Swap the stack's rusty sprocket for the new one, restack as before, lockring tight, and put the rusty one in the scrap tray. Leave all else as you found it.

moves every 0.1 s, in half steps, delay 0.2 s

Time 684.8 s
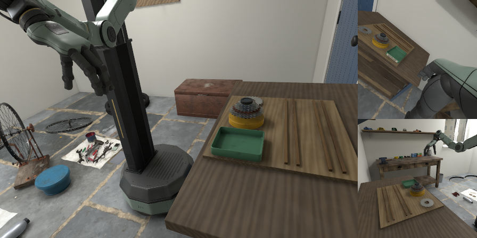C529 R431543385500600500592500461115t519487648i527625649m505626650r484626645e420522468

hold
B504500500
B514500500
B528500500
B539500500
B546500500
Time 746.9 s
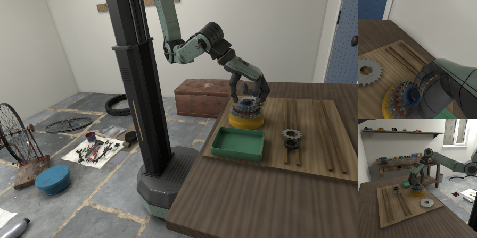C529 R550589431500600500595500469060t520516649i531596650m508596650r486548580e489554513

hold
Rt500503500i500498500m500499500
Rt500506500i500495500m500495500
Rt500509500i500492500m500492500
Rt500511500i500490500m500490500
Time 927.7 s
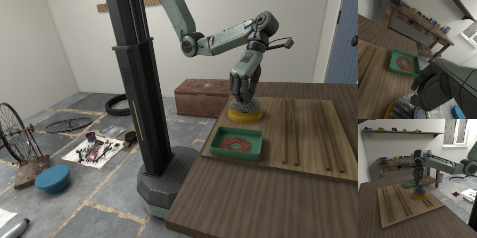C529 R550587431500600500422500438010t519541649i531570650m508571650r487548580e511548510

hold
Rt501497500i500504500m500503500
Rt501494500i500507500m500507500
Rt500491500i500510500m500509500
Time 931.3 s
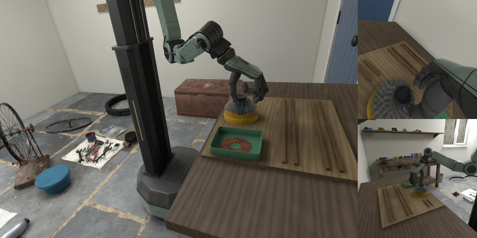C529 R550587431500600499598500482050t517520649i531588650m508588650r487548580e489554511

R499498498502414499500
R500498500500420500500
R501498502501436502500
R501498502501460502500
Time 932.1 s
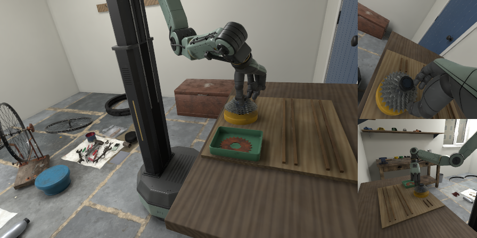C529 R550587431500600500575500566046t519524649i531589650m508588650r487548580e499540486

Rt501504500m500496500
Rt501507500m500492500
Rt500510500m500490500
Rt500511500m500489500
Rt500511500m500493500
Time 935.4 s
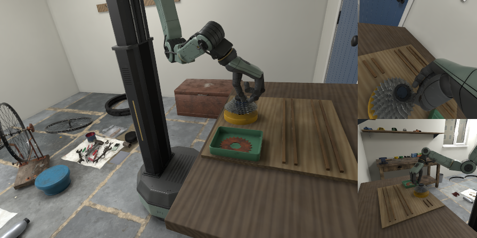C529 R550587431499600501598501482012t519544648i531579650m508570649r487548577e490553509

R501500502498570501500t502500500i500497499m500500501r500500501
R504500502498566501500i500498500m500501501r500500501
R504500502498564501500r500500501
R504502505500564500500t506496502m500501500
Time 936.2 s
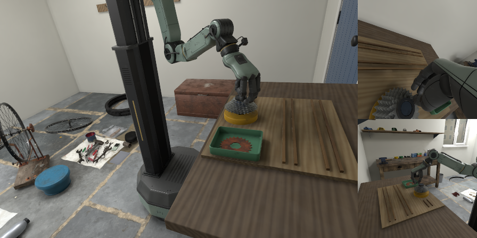C529 R549586430500600501539501408006t513546647i531571650m508571650r487548580e489557524

R505506503500558500500t508490503
R503504503501552502500t504489502
R501502504501546502500t501490502
R501500502498542501500t498494501
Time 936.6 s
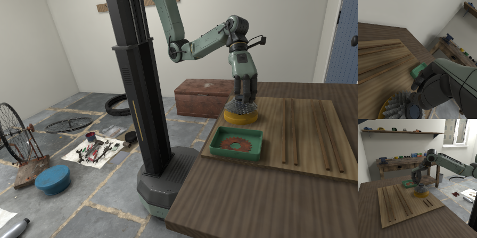C529 R550587431501600500487500401007t525545648i531571650m508571650r487548580e494556522

R500500500500540503500t496498500
R502500499501540502500t495500500
R500500497500540500500t495503499
R499500498500540500500t497505499
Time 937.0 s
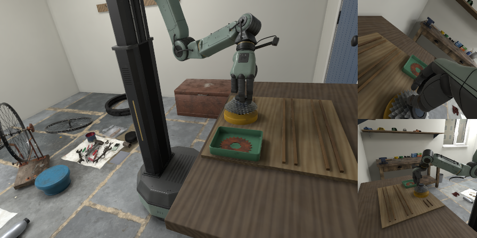C529 R550587431500600500454500411016t525536650i531571650m508571650r487548580e501553518

R500500500501540502500t498505499
R502500499501540502500
R502500499500538500500t500502499
R500500500500526500500
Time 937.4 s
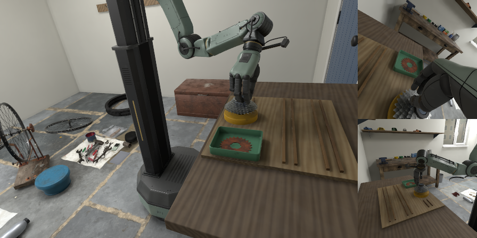C529 R550587431500600500429500430012t520540649i531571650m508571650r487548580e508550513

hold
R500498500501502502500
R500498500
Rt500499501i500501500m500501500
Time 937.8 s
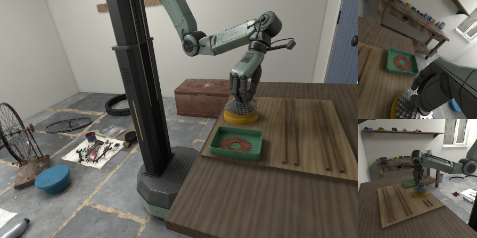C529 R550587431500600500417500445010t519542648i531571650m508571650r487548580e512547509

R500496500t500495501i500505500m500504500
R500488500t500492500i500508500m500508500
R500482500499488498500t500490500i500510500m500510500
R500478500499474498500t500489500i500511500m500511500
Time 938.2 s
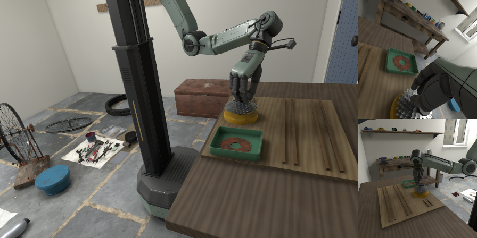C529 R550586431499600500416499445013t519540649i531572650m508572650r487548580e512547509

R498484504500462500500t500489500i500511500m500511500
R496494508500454500500t500492500
R496500511500442500500
R498502510500426500500
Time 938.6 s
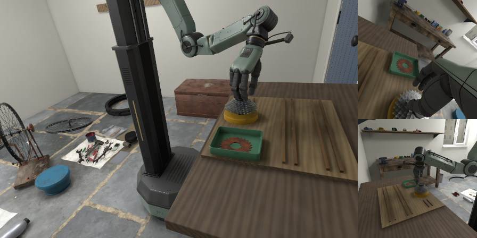C529 R550583431500600500424500435036t519529649i531584650m508584650r487548580e509549512

R496502508500420500500
R495500509499422498500
R496500508500426497500
R498500507500430497500
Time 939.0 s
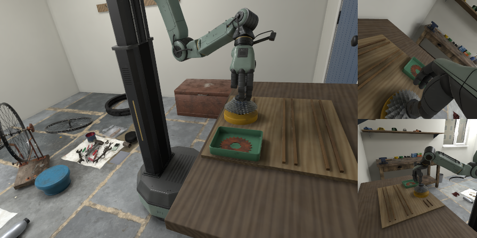C529 R549583433499600500472500404047t519523649i531589650m508589650r487548580e497555521

R498500507499432498500
R498500507499432498500
R495500507502434499500
R495500507502434499500
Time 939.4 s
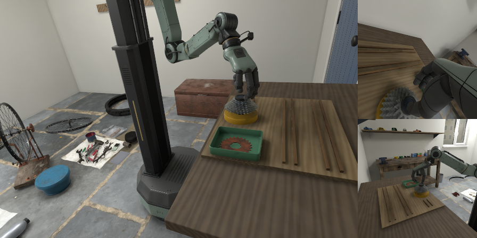C529 R549582435499600500527500404047t519523649i531589650m508589650r487548580e488557527

R497500505502434499500
R497500505502432499500
R498500507500430500500
R496502508500428500500
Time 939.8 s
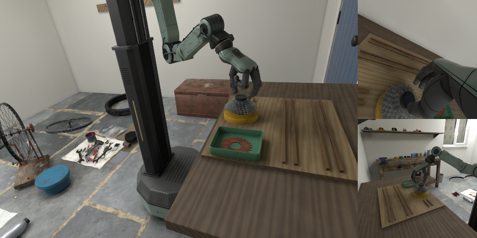C529 R548583436499600500566500425047t519523649i531589650m508589650r487548580e486557525

R496500508502424499500
R496500508503420500500
R496500508501414502500
R495500507501410502500
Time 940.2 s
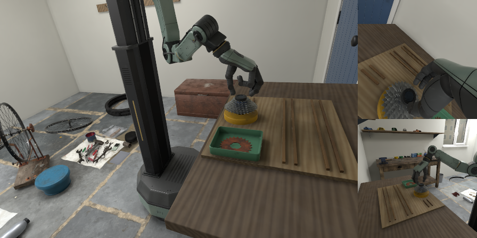C529 R547583438500600499598500478047t519523649i531589650m508589650r487548580e487555515

R498500504503422500500
R500498503503442500500
R500498503501468502500
R500498500501490502500
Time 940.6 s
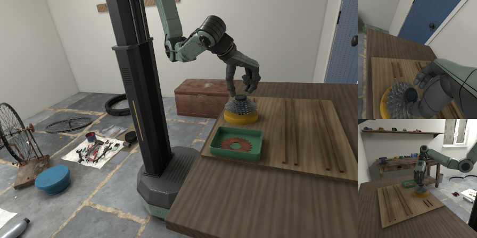C529 R547583440500600499591500541047t519523649i531589650m508590650r487548580e492549500

hold
hold
R500510500501496502500
R500520500500494500500
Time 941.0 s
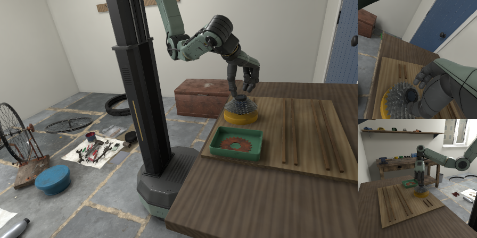C529 R547582440500600500584500554047t519523649i531589650m508590650r487548580e494547497

R500520500500494500500
R500516500500494500500
R501508502
hold
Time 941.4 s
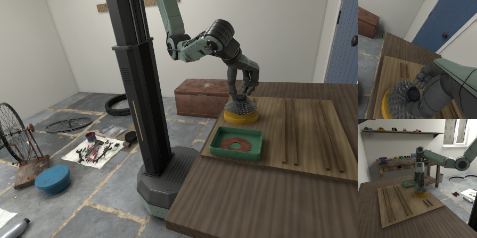C529 R547586440500600500582500557047t519523649i531589650m508589650r487548580e494547496

hold
hold
Rt500506500i500496500m500496500
R500500500500502500500t500507500i500492500m500493500
Rt500507500i500490500m500490500
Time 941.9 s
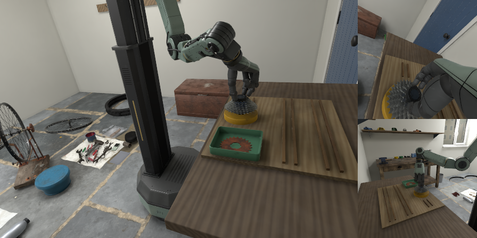C529 R547587440500600500581500558047t519523649i531589650m508590650r487548580e495547496

R500500500500506500500t500501500i500494500m500495500
R500500500500522500500t500504499i500498499m500499499
R499500498500544500500t501510498i499497499m500498498r500500497
R499500498500566500500t502515497i499496499m500496498r500500496
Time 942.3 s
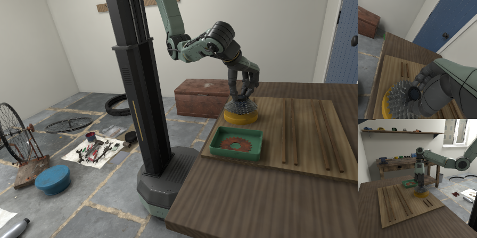C529 R547587440500600500583500556038t519526649i531583651m508583651r487548580e494547497

R498500501500582500500i499495498m500494498
R500502503498586501500t503509499i499494499r500500496
R501506502498586501500t504503500i499495499m500497500
R501508502500582500500t502501500i500499500r500500497
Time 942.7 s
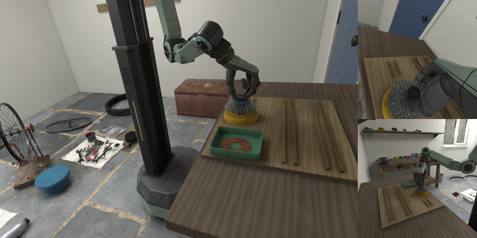C529 R547586440500600501599500512032t517532648i531583650m508583649r487548576e489553508

R500510500500574500500t502501500r500501498
R500510500498570501500
R498510501498568501500t503502499i499500500m499498499r500501498
R501510504500566500500t504503499r500501497
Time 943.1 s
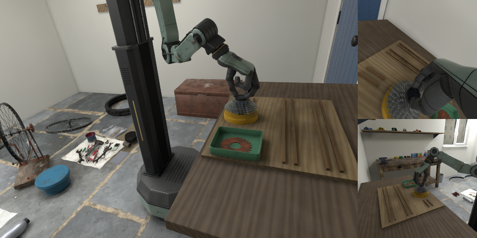C529 R547586440500600501588500453024t517536647i531578649m508581649r487549573e485557523

R503510503500564500500t504504499i500498500m500497499
R500510500500564503500
R498510501500564503500m500497499r500501498
R498510501500564503500
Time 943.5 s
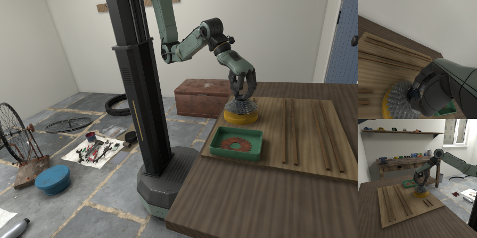C529 R547586440501600500554500416023t517536647i530576648m508581649r487550570e484558531

R500510500503568503500
R501510502503572503500
R500510500501574504500
R498510501503578503500
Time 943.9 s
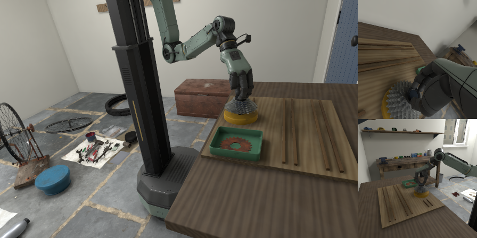C529 R547586440501600500508500400023t516536647i531576648m508580649r487551568e487558531

R500510500501584502500
R500510500503580503500
R501510502503566503500
R500510503503548503500
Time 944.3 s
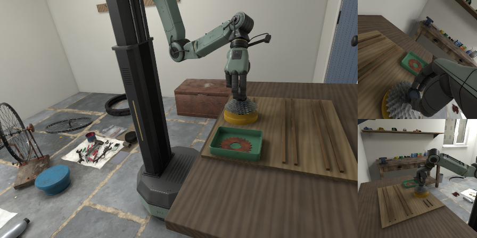C529 R547586440501600499451500413023t515536647i531576649m508580649r487551568e497555524

R500510503503526503500
hold
hold
R498504501
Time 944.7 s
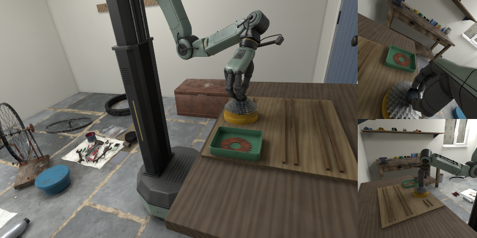C529 R547586440500600498423499436023t514536647i531575648m508580649r487551568e505552517

R498500501t506502501i499503501m500499500r500500501
R500500500t505495501i500508501m500504500r500499506
R502500499503500500500t504489502i500511502m500508501r500497509
R502506499502498499500t502488501i500510501r500499507
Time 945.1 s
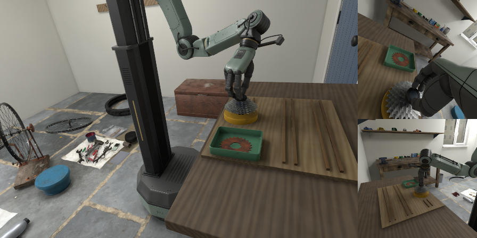C529 R547585440500600499423499436023t515536647i531576649m508580649r487551568e505552517

R501512502500494500500t501489501i500505500r500499506
R500508503500476500500t501493500
R500502500500456500500t500497500m500501500
R498500501500436500500t500501500r500500501
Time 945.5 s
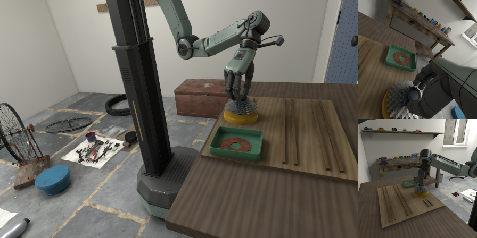C529 R547587440500600500424500435044t519524649i531588650m508587650r487549577e505552518

R498500501500422500500
R500500500499420498500t500502500
R500500500499424498500
R500500500499426498500
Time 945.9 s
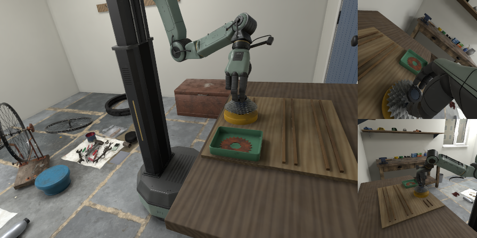C529 R547587440499600501454500411047t520522649i531588650m508588650r487549579e495556525

R500500500499430498500
R498500501500434497500
R500498500500436497500
R500500500500438500500
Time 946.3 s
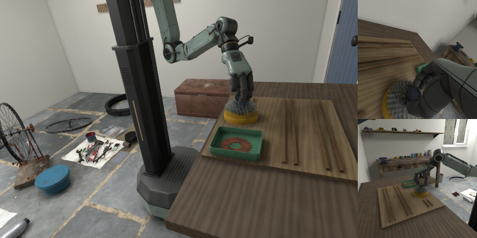C529 R547587440499600500517500401046t520523649i531588650m508588650r487549580e486558531

R499500498500438500500
R499500498500438497500
R500500500500442497500
R500500500500448500500
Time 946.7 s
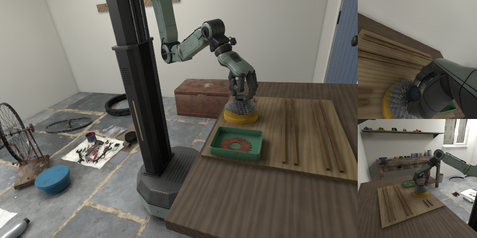C529 R547587440499600500557501418046t520523649i531588650m508588650r487549580e484558531

R500498500500468500500
R500500500
R500500500500498500500
hold
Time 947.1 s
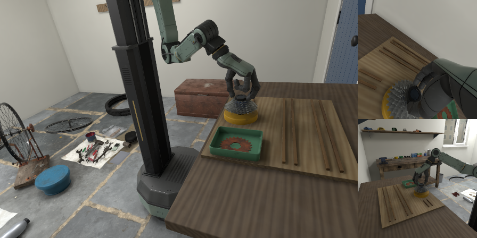C529 R547587440500600499585500447046t520523649i531588650m508588650r487549580e485557525

hold
Rm500499500
Rt500504500i500496500m500495500
Rt500508500i500493500m500492500
Rt500510500i500490500m500490500
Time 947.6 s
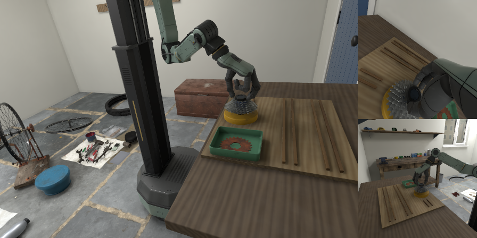C529 R547587440500600499586500449046t520523649i531588650m508588650r487549580e485557525

Rt500499500i500489500m500497500
Rt500509498i499497499m500496498r500500499
Rt502523494i498493497m500490495r500500496
Rt503535489i498488495m499486494
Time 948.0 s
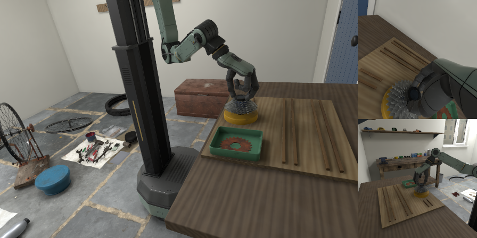C529 R547587440500600499586500449037t520525649i532581651m508582651r487549580e485557525

Ri498486496r500500496
Rt502528492r500500497
Rt502520494i499491498r500500497
Rt502521493r500500497
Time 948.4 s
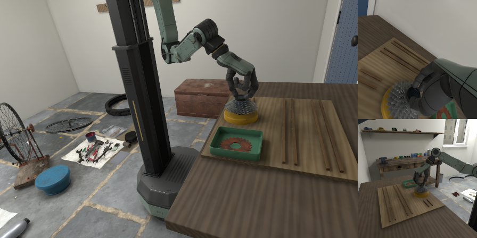C529 R547586440500600499586500449024t520536647i530578648m507581649r487549575e485557525

Rt502522493i499491498m500487495r500501497
Rt502523492i499490497r500501497
R498508501501512502500t502524492m500486495
R501508502501526502500t502525491i498489497r500501498
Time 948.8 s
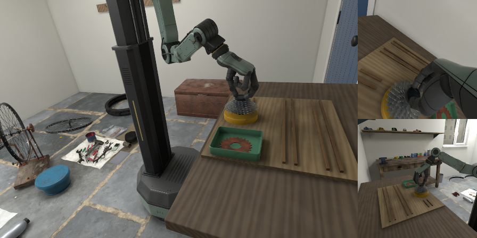C529 R547586440500600499586500449024t520536647i530577649m507580649r487549571e485557525

R501508502500542500500
R500508503500558500500
R498508501501556502500t507525491m500486494r499501499
R497508500500544503500
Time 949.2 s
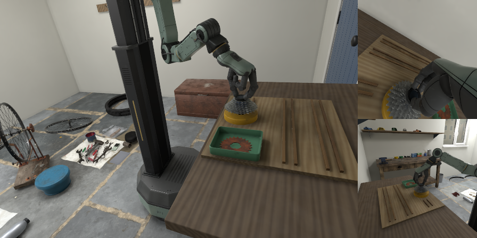C529 R547586440500600500575500434022t515536647i531575648m507580649r487550569e484558528

R497508500500540503500
R497508500501542502500
R497508500501542502500
R498508501501544502500
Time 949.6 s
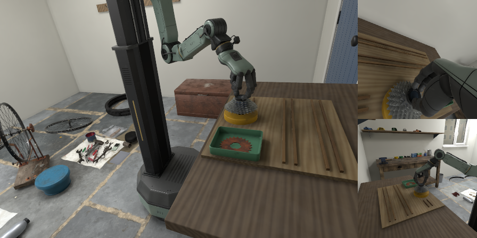C529 R548586440500600499544499410022t513537647i530575648m508580649r486551568e484558532

R498508501501544502500
R498508501501544502500
R497508500503544503500
R497508500504544502500
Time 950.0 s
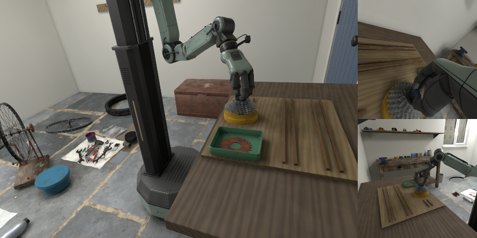C529 R548586440501600499515499401021t511537646i530574648m508580649r486551568e485558531

R497508503503544500500
R497508503501544502500
R497508503503532503500
R497508503504516502500
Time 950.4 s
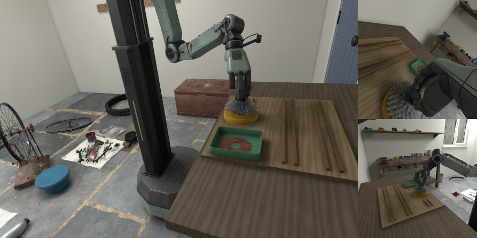C529 R548586440501600499484499401021t510537646i530574648m508580649r486551568e490557529

hold
hold
R497508503503518500500
R497508503503532500500
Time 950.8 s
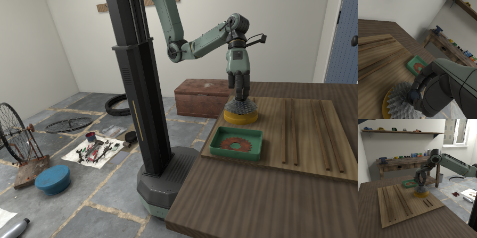C529 R548586439500600499475499403021t509537646i530574648m508580649r486551568e492557527

R497508503504538502500
R497508503504538502500
R498508504503538500500
R498508504503538500500
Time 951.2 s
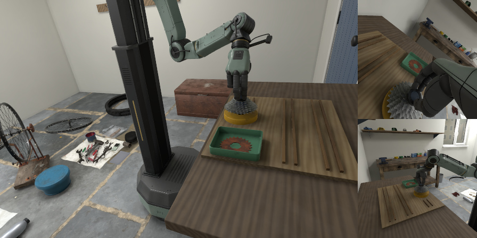C529 R548586439500600498456498410021t508537646i530573648m508580649r486551568e496556525

R498508504506540500500
R498508504504538499500
R500508503504524499500
hold
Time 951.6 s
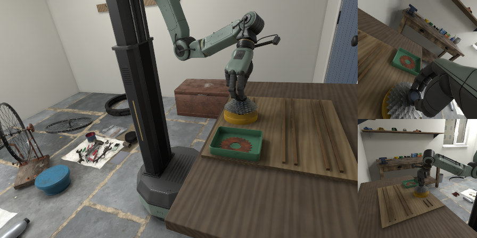C529 R547586439500600498436498423020t506537646i530573648m509580648r486551568e501554520

hold
R500504506t516523494i498494498
R501500504t514514497i499499499m499492497r501499502
Rt510497502i500510501m499503500r501498507
R501498504502502499500t508485503i501517502m499511501r500499508
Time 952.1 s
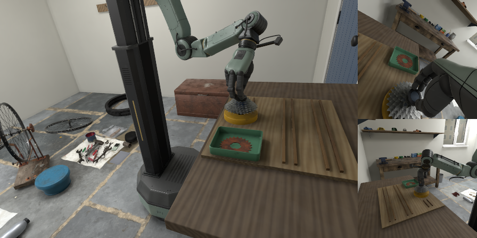C529 R547586439499600498430499428020t505538645i530573648m509580649r486551568e503553519

R501484502502484499500t508482503i500517502m500512501r500499507
R500472500503466500500t510482502i500510501m500509501r500499506
R500466497502454499500t507493500i500503500m500503500
R500464494499446498500t504499500
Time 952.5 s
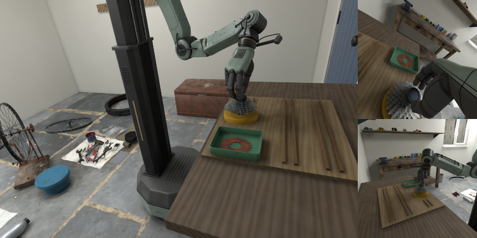C529 R547584440500600500434499425044t513526648i531589650m508589649r486550576e503553519

R499466493500442500500t500502500
R501466489500442500500
R504468483499442498500
R506472479499442498500
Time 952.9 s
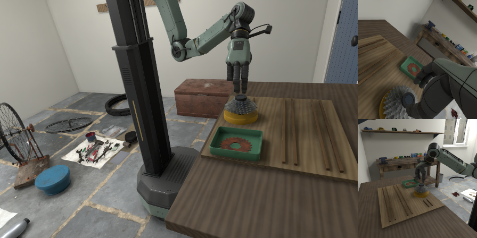C529 R547577439499600500468500405053t520520649i531592650m508592650r487549580e497555523

R503474476500444500500
R504474473500444500500
R505476475500446500500
R505480478499452498500
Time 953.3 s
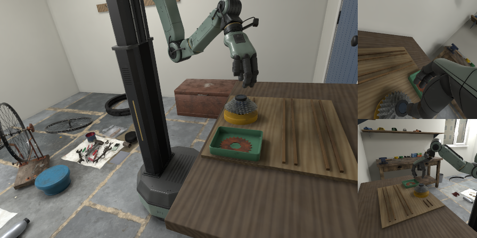C529 R548570434499600500512500401053t520520649i531592650m508592650r487549580e494556521

R503488485499470498500
hold
hold
hold
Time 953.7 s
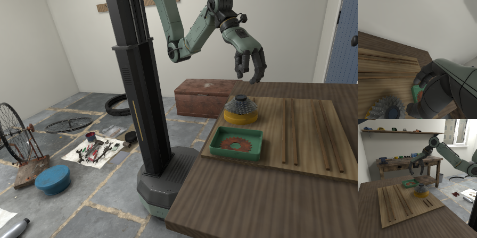C529 R549566430500600499544500410052t520520649i531592650m508592650r487549580e493554516

hold
hold
hold
hold
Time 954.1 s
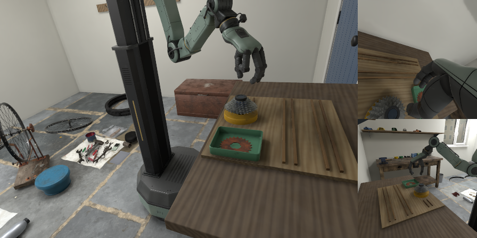C529 R549566429500600499545500411052t520520649i531592650m508592650r487549580e493554516

hold
hold
hold
hold
